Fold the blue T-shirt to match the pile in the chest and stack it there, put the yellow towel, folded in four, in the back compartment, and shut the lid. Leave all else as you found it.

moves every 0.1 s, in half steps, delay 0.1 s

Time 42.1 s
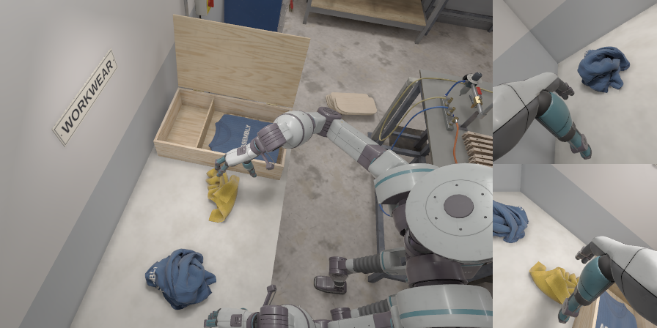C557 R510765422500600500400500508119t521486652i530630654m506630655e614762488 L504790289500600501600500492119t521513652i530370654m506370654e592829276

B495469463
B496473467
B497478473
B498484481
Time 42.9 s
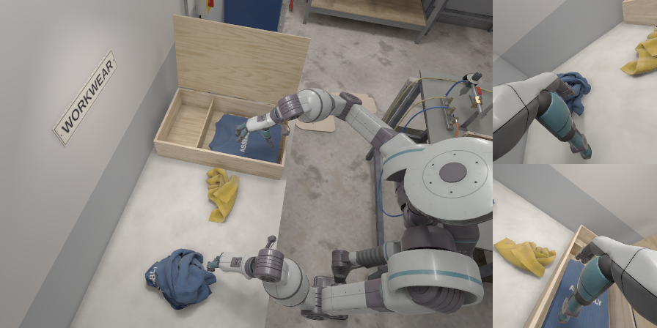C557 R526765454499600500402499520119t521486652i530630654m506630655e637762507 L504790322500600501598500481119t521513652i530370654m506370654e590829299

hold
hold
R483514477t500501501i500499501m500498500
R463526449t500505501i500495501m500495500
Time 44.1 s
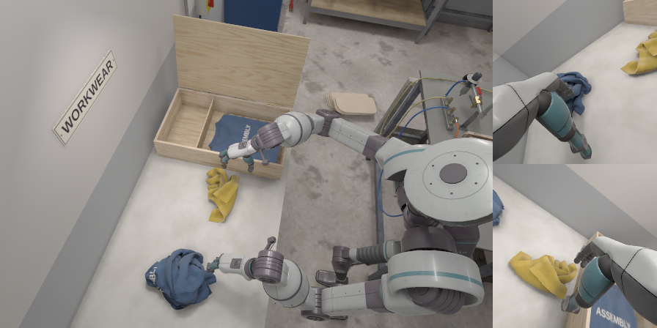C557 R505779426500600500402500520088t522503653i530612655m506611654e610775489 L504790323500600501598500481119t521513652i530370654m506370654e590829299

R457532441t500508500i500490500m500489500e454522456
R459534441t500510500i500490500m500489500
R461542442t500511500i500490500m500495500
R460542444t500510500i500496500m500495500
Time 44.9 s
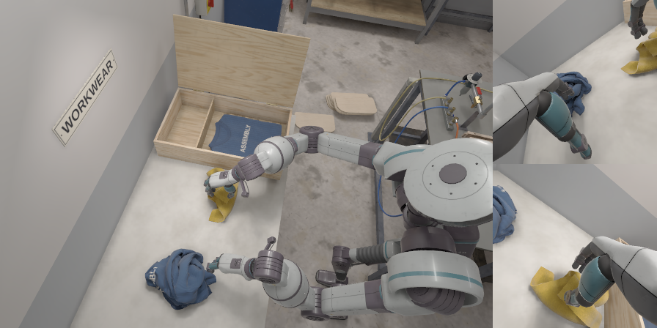C557 R488797401501600500402500520054t522519653i529593655m506593654e594784469 L504790323500600501598500481119t521513652i530370654m506370654e590829299

R464550445t500504500e474520453
R467546448t500504500m500498500e477518456
R478528467i500497500
Rt500510498i500492499m500496499
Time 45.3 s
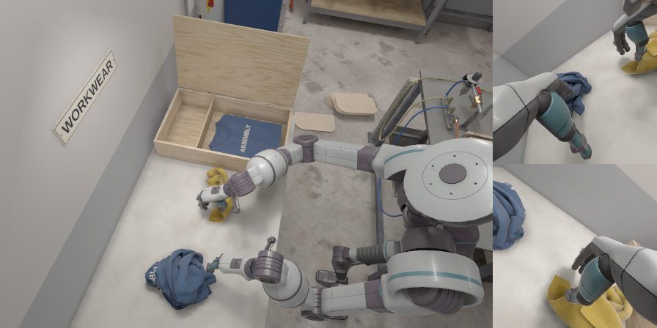C557 R481806392500600501402500520047t522524653i529591655m506591654e589787461 L504790322500600501598500481119t521513652i530370654m506370654e590829299

Rt500501500i500499500m500499500
Ri500503500m500501500
hold
Rt500499500e496478518
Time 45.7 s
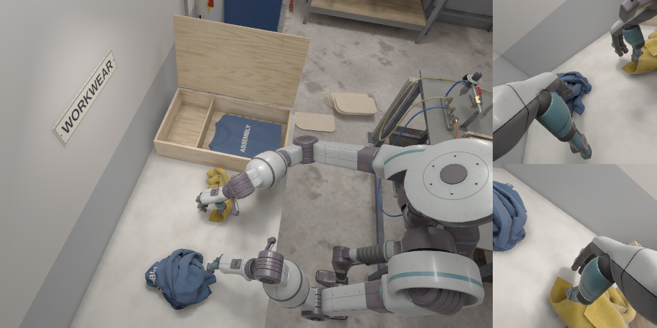C557 R481806391500600500402500520045t522525653i529590655m506591654e589787461 L504790322500600501598500481119t521513652i530370654m506370654e590829299

Re491452533
Re489436538
Re488436536
R501498498498500499500e489436532
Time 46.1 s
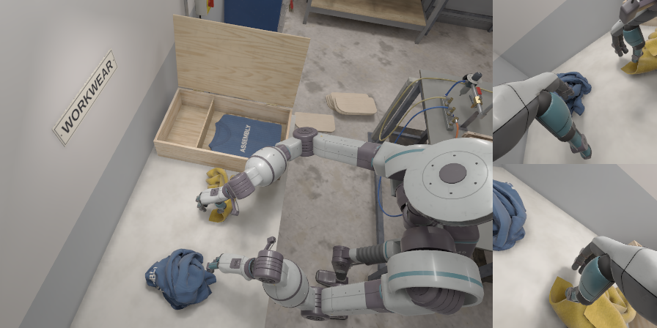C557 R481806392500600501402500520045t522525653i529591655m506591654e587779466 L504790323500600501598500481119t521513652i530370654m506370654e590829299

Re488436530
Re489434526
Re488436521
Re489434519
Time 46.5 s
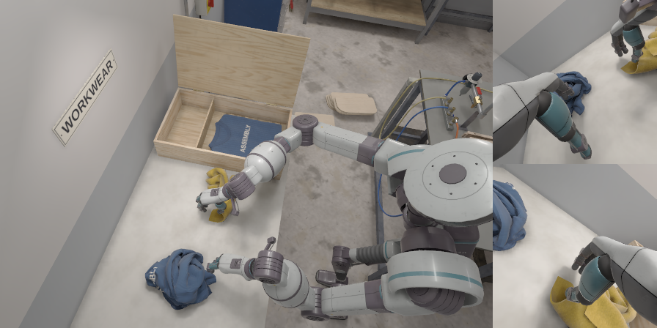C557 R481806391500600500402500520045t522525653i529591655m506591654e584762473 L504790323500600501598500481119t521513652i530370654m506370654e590829299

Re488434515
Re489434513
Re490432511
Re489434507
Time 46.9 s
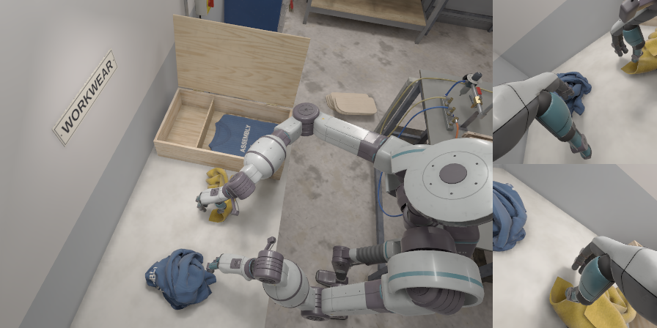C557 R481806391500600500402500520045t522525653i529591655m506591654e582751475 L504790323500600501598500481119t521513652i530370654m506370654e590829299

Re490432505
R500500500e489434501
R500500500e492454499
hold
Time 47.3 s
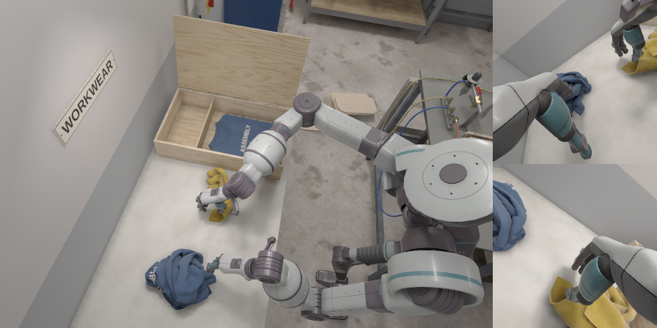C557 R481806391500600500402500520045t522525653i529591655m506591654e579737476 L504790323500600501598500481119t521513652i530370654m506370654e590829299

hold
hold
hold
hold
R500504500
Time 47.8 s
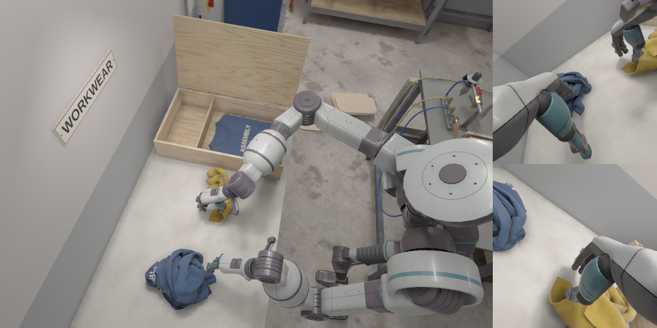C557 R481806391500600500402500520045t522525653i529591655m506591654e579735476 L504790323500600501598500481119t521513652i530370654m506370654e589829299

R498508499
R497510497
R497510497
R496512499
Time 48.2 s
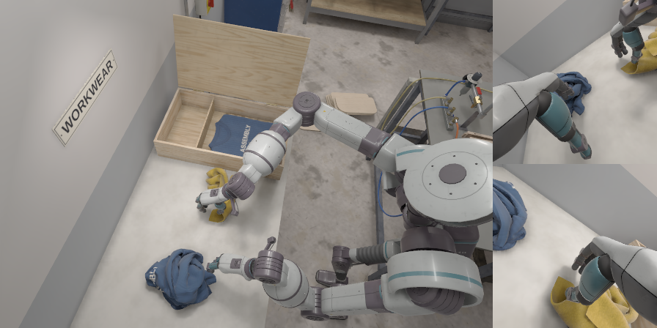C557 R481808391500600500402500520045t522525653i529591655m506591654e579736476 L504790323500600501598500481119t521513652i530370654m506370654e590829299

R496512499
R496510499
R499510497
R499512497
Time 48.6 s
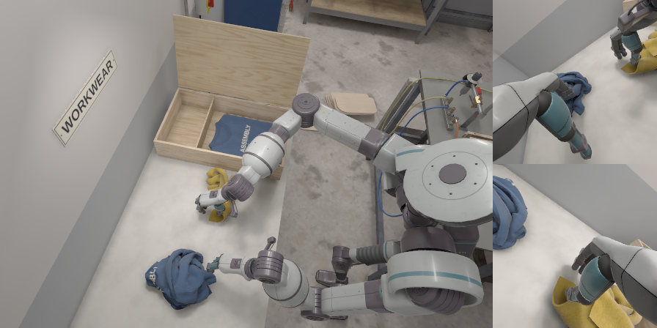C557 R480810391500600500402500520045t522525653i529591655m506591654e578737475 L504790323500600501598500481119t521513652i530370654m506370654e590829299

R497512497
R496512499
R498512499
R499512497
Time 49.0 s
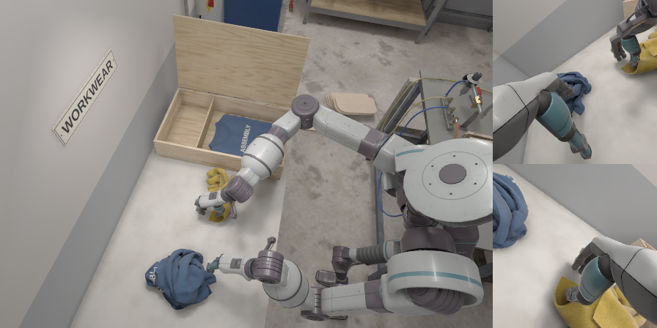C557 R479813390500600500402500520045t522525653i529591655m506591654e578738474 L504790323500600501598500481119t521513652i530370654m506370654e590829299

R499512497
R498512499
R498512499
R500510500
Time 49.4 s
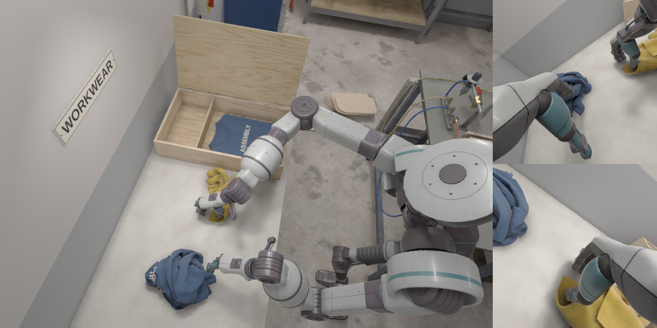C557 R479815390500600500402500520045t522525653i529591655m506591654e577740473 L504790323500600501598500481119t521513652i530370654m506370654e590829299

R500510500
R500510500
R500512500
R500514500
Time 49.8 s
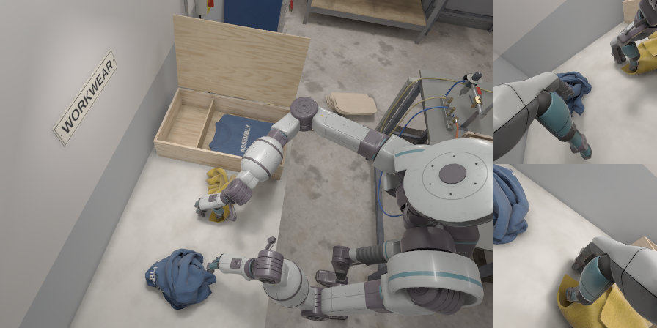C557 R479817390500600500402500520045t521525653i529591655m506591654e577740473 L504790323500600501598500481119t521513652i530370654m506370654e590829299

R501500498
hold
hold
hold
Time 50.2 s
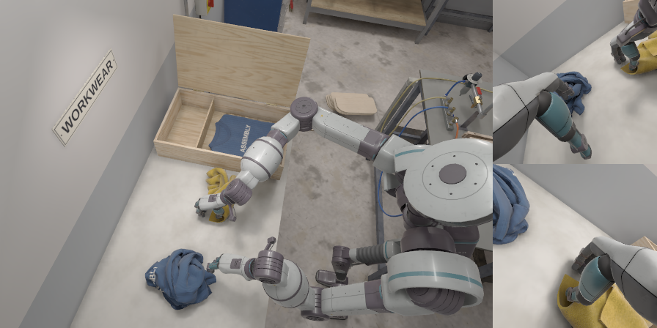C557 R479817390500600500402500520045t521525653i529591655m506591654e577740473 L504790323500600501598500481119t521513652i530370654m506370654e590829299

hold
Rt501499501
Rt500502500i500497500m500498500
R500504500t500506500i500496500
Rt500501500i500499500m500499500
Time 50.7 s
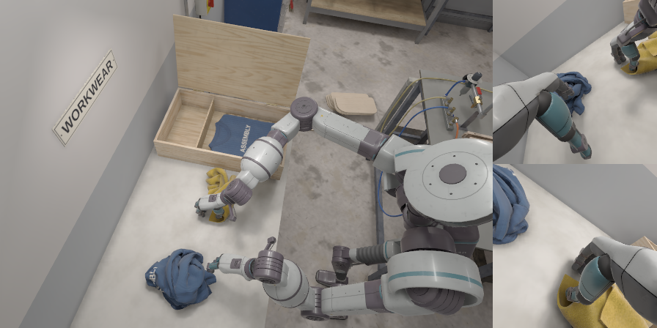C557 R479817390500600500402500520044t521526653i529590655m506590654e577740473 L504790323500600501598500481119t521513652i530370654m506370654e590829299

R498504499t501504500i500498500m500499500
R498506499t501511498i500493499m500496499
Rt500502500i500498500m500498500
Rt501505499i500497500m500498500
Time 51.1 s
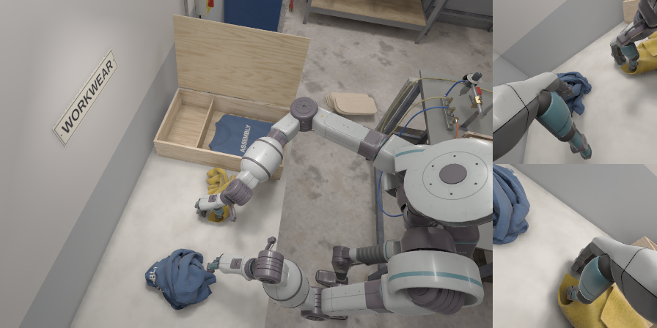C557 R479817390500600500402500520033t521532653i529584654m506587654e577741473 L504790323500600501598500481119t521513652i530370654m506370654e590829299

Rt500497501i500502501
Rt500500501i500499500m500498500
R499506502t500501500i500499500m500499500
Rt501507499i500494499m500497500
Rt500499500i501500500m500499500
Rt500501500i501499500m500498500
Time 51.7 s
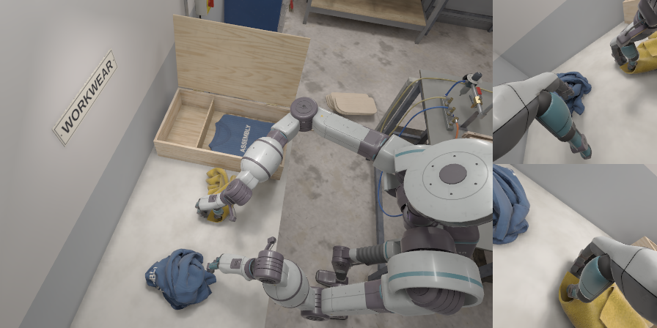C557 R479817390500600500402500520028t521534653i529581654m506584654e577741473 L504790323500600501598500481119t521513652i530370654m506370654e590829299

Rt500501500i500499500m499500500
Rt501511497i500492498m500497499
R500506500t502520494i499487496m500494498
Rt503529490i499482494m501491497
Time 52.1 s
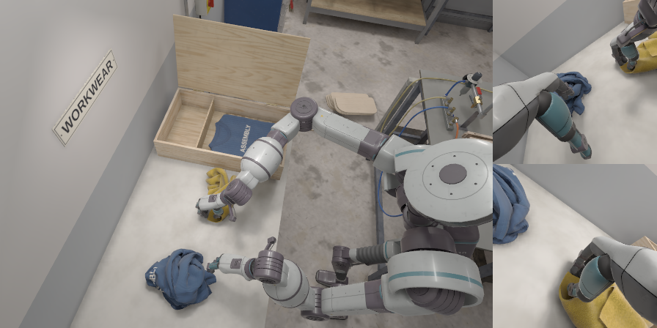C557 R479817390500600500402500520016t522542651i530575652m506581653e577741473 L504790323500600501598500481119t521513652i530370654m506370654e590829299

Rt503525491i500485495m500492497
Rt501516495m500494499
R500504500t501512496i500491498
Rt500507498i499492499m500498501
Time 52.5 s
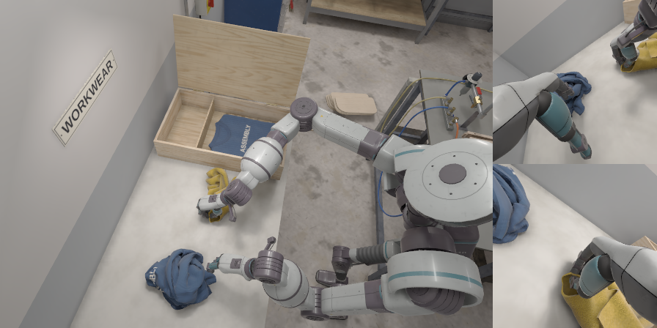C557 R479817390500600500402500520001t524552649i530572652m506574652e577741473 L504790323500600501598500481119t521513652i530370654m506370654e589829299

Rt499502500i499494499m500499501
R500506500t499499501i500497500m500500501
Rt499497502i500498500
hold
Rt499494502i500501500m500501500
Rt499490503i500504501m500501501
Rt498489503i501504501
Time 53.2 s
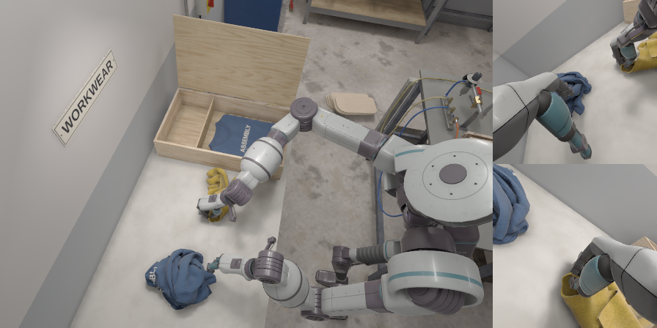C557 R479817390500600500402500520005t522549651i529573654m506575654e577741473 L504790323500600501598500481119t521513652i530370654m506370654e590829299

Rt499494503i500500501m500499501
R502508501t500498501i500499500
R502508501t501510497i500492497m500496498
Rt502519493i500486495m500492497
R499506502t503526489i499482493m500490496
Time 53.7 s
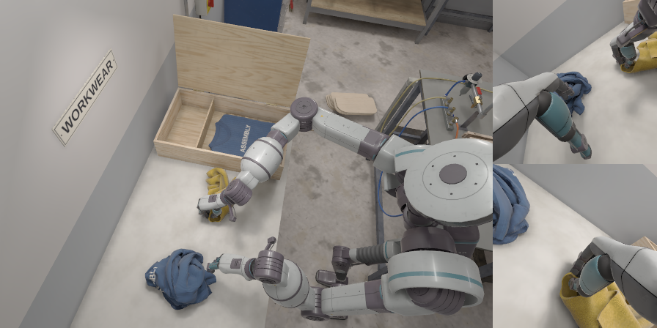C557 R479817390500600500402500520002t522549651i530570653m506573654e577741473 L504790323500600501598500481119t521513652i530370654m506370654e590829299

Rt503526488i499482493
Rt503527488m501492496
Ri500482492m501492496
Rt504528488i500481492m501491496
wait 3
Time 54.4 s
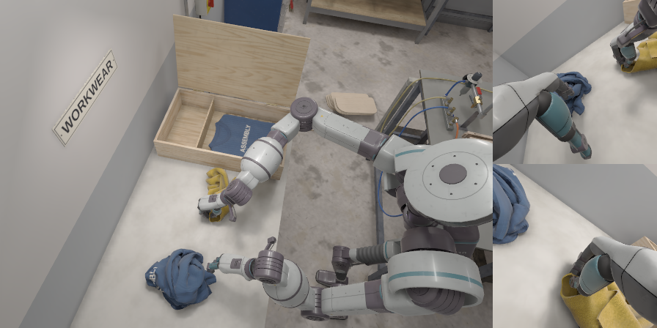C557 R479817390500600500402500520000t522551651i529570654m506571653e577741473 L504790323500600501598500481119t521513652i530370654m506370654e590829299

R499488504t504528487i500480491m500490496 Le497498473
R498474506
R496464505
R499462504
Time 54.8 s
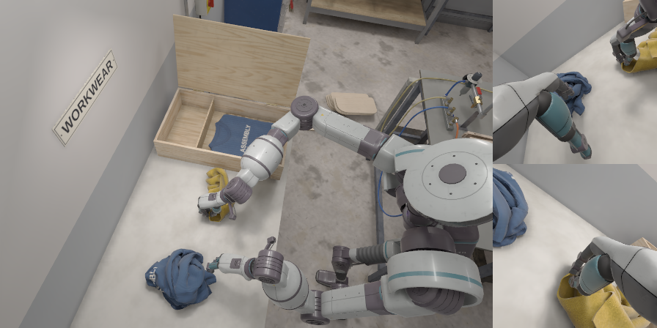C557 R479813390500600500402500520000t524552651i531570654m505568653e578738474 L504790323500600501598500481119t521513652i530370654m506370654e589829296

R497458508i498479492
R496454511m501493497
R495448515501500504500t502527487
R496442518503500510500t502529487i498479491m501493497
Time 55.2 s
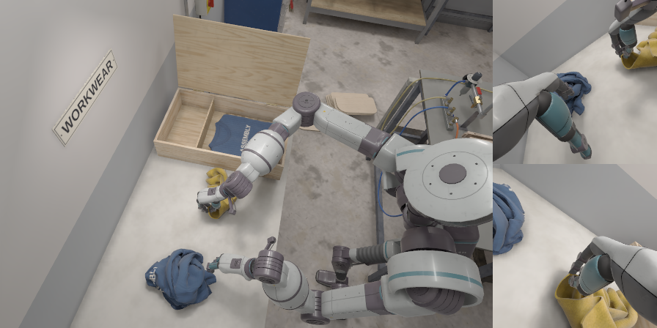C557 R478803393499600500402499520000t524551651i531569654m506567653e579734476 L504790323500600501598500481119t521513652i530370654m506370654e589829296

R495440520503500510500m501492497
R492434523502500511500
R491434525502500511500i498478490
R494434523502500511500t502530486
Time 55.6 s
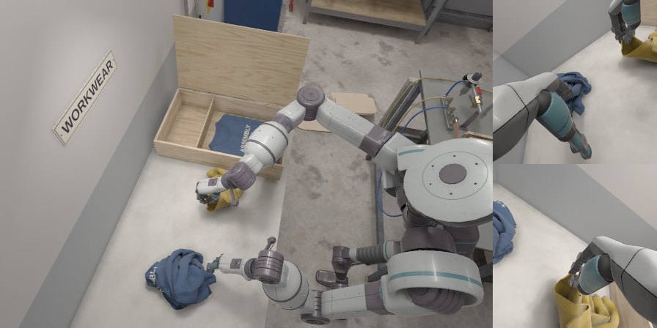C557 R476789397490599502402490520000t524552652i533569654m506567653e582728480 L504790323500600501598500481119t521513652i530370654m506370654e589829296

R494432523502500511500
R494434523502500511500i493481492m500491496
R492434523502500511500
R492434523503500510500e514470513
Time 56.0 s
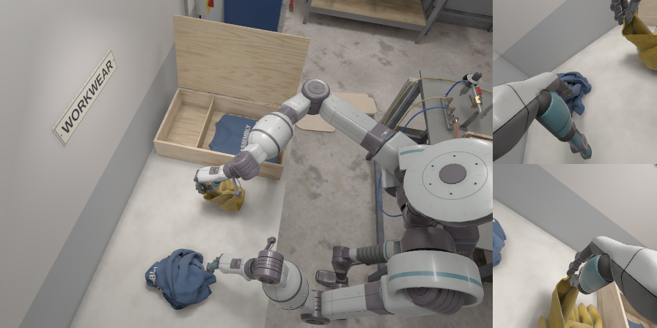C557 R475774402481598504404481519000t522554651i533567654m505567653e586723484 L504790323500600501598500481119t521513652i530370654m506370654e589829296

R492434523503500510500i496480491e516466514
R492434523502500511500m502491496
R494434523502500511500
R494436523502500511500
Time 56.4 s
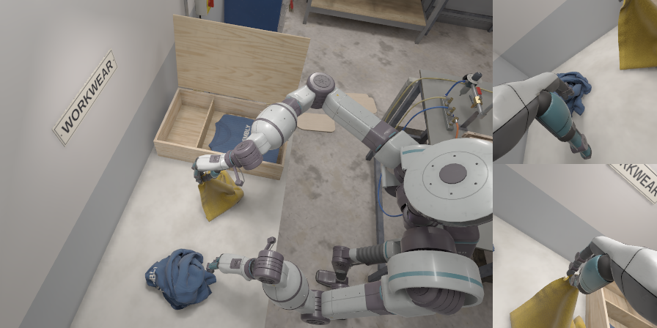C557 R473760407474596506406473519000t523553651i537566654m506567653e589717487 L504790323500600501598500481119t521513652i530370654m506370654e589829296

R490434524502500511500
R486434523502500511500
R483438524504500514500
R479440524504500514500
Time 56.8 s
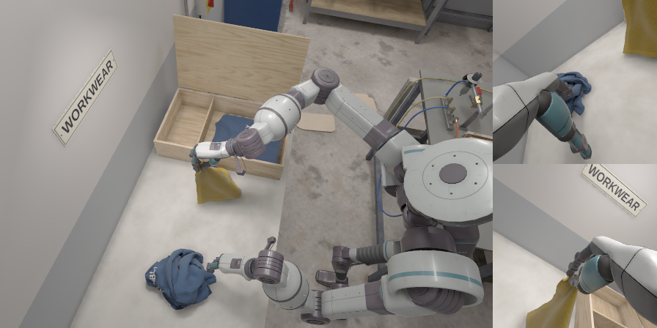C557 R470746412465593508408464518000t523554651i537566654m506567654e592713489 L504790323500600501598500481119t521513652i530370654m506370654e589829296

R474440525502500513500
R471440522503500516500
R471442522503500516500e506482502
R471440522503500516500
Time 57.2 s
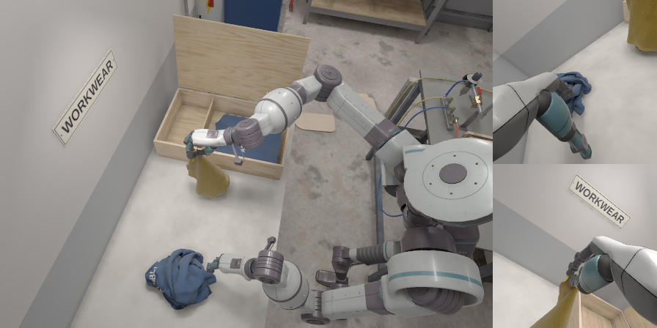C557 R464733418456589509413455517000t523554651i537566654m506567654e593710489 L504790323500600501598500481119t521513652i530370654m506370654e589829296

R471438524503500516500
R471442524504500514500
R471442524504500514500
R471442522503500516500
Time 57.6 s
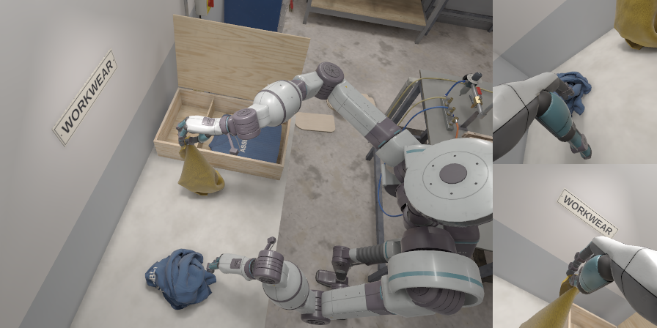C557 R457720423447584511418446516000t523554651i537566654m506568654e594707489 L504790323500600501598500481119t521513652i530370654m506370654e589829296

R473440522503500516500
R473440524503500516500
R471440524503500516500
R471444524501500515500
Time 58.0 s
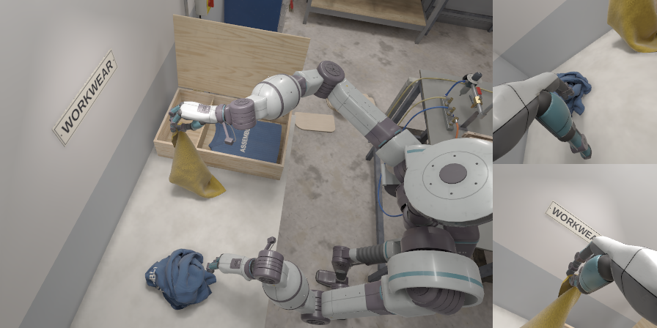C557 R451707428438577513424436515000t523554651i537566654m506568654e593705488 L504790323500600501598500481119t521513652i530370654m506370654e589829296

R469446523503500516500
R464450525503500516500
R457458525502500511500e489492490
R450466527501500509500e483488481
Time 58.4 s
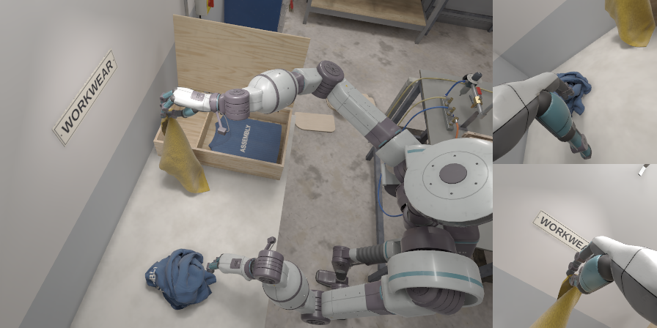C557 R443696433431571514431429514000t523554651i537566654m506568654e591703486 L504790323500600501598500481119t521513652i530370654m506370654e589829296

R446472528502500507500
R443474529502500507500
R441478528502500507500
R441480528502500507500
